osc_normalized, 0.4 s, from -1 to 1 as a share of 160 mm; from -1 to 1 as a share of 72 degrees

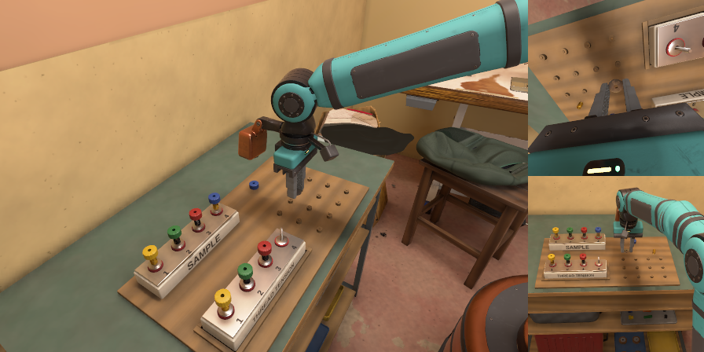R 765 -27 824, 0 0 -100, 28 96 0, 25. Camera 646 530 1279, 27 -76 -59, -95 -30 -4

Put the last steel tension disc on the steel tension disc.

[0.014, 0.480, 0.060, 0.000, 0.000, 0.000, 1.00]
